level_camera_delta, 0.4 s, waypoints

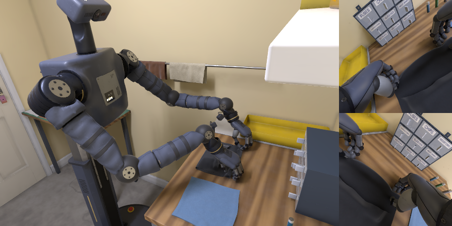R 205 618 660, 0 99 11, 94 4 -34, 18, tips 16 35 122, 21 66 125, 4 69 124, -13 70 122, -28 72 110. L 300 619 825, -9 99 -6, -80 -4 59, 1, tips 17 -47 117, 21 -59 122, 4 -66 123, -12 -68 122, -28 -70 109. Base. Camera 768, -4 44 90, 100 8 0

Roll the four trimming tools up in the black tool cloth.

R496503501500500501506t499493502i500500501m500498501r500496500l501497500 L497501502500500500507t498509505i500499502m500503501r500507500l500506500 B500500500
